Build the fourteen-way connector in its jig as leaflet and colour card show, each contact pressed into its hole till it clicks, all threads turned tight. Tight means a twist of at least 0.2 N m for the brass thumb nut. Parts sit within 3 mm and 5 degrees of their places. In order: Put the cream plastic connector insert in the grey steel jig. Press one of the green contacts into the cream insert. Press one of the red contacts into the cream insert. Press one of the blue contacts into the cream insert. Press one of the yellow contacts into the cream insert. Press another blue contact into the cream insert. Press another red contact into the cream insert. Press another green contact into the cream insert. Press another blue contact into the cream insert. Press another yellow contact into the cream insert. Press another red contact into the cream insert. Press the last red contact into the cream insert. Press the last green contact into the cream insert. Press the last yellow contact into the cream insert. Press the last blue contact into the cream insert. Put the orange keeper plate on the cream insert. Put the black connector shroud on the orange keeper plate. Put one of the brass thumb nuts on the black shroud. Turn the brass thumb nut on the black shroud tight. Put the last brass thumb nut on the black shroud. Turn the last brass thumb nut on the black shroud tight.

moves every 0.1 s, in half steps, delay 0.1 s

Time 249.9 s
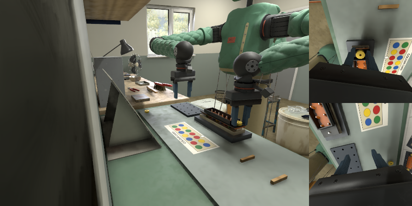C518 R533557441500600501407500464064e507487565 L577570386500600500400500490031e699482376

L503498502500464500500e487504501
L502498504500456500500
L502496504500454500500
L504496505500454500500
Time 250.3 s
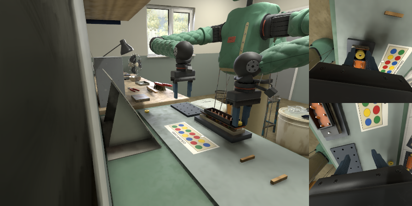C518 R532557441500600501407500464064e507487565 L577570386500600500407500463031e700482376

L502496504498456499500
L502496504498472499500
L500496503499492502469
hold
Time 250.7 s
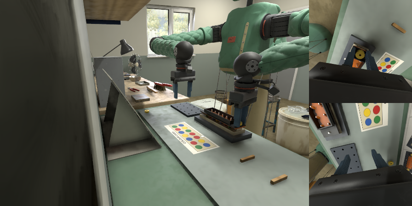C518 R532557441500600501407500464064e507487565 L578570387500600500419500441031e700482376

L500496503500500500500
hold
hold
hold
